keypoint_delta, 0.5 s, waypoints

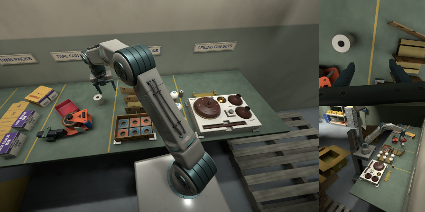R -317 528 540, -1 100 2, 95 0 32, 76. Base. Camera 668, 0 79 62, 100 0 0

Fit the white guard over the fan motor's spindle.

R408535515500500493500501494
